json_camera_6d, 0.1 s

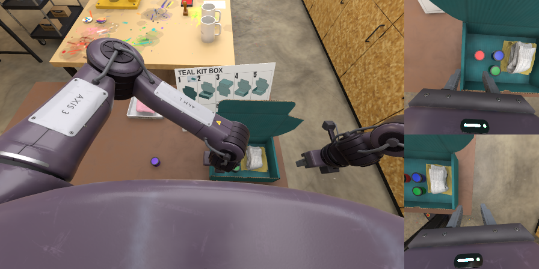R 371 101 585, 1 32 95, 99 -11 3, 42. L 62 103 647, 2 20 98, 100 5 -3, 51. Base. Camera 740, 0 -45 -89
{"right": {"position": [0.371, 0.101, 0.585], "rotation": [-0.112, -0.941, 0.319, 0.994, -0.110, 0.027], "gripper": 0.042}, "left": {"position": [0.062, 0.103, 0.647], "rotation": [0.058, -0.978, 0.200, 0.998, 0.053, -0.030], "gripper": 0.051}, "base": [0.000, 0.000, 0.000]}

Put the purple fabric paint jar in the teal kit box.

{"right": {"position": [0.371, 0.101, 0.585], "rotation": [-0.113, -0.941, 0.318, 0.994, -0.110, 0.027], "gripper": 0.042}, "left": {"position": [0.020, 0.100, 0.646], "rotation": [0.058, -0.977, 0.204, 0.998, 0.053, -0.029], "gripper": 0.051}, "base": [0.000, 0.000, 0.000]}
